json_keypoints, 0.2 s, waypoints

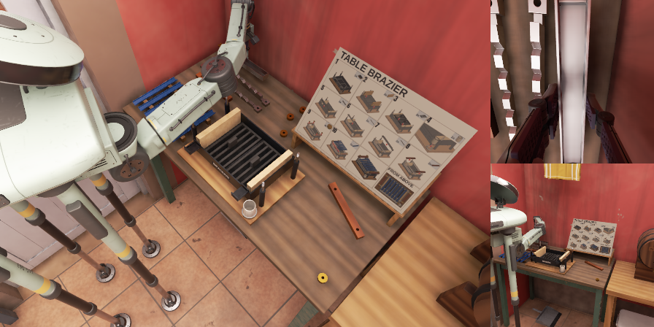R 789 385 62, 0 0 -100, 96 29 0, 33. Base. Camera 281 -621 1022, 25 48 -84, 89 -46 0
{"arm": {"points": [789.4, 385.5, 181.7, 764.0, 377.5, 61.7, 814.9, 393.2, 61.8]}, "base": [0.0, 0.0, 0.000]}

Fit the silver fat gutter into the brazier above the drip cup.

{"arm": {"points": [760.9, 343.1, 238.2, 739.0, 343.2, 118.2, 782.7, 344.0, 118.2]}, "base": [0.1, 0.4, 0.000]}
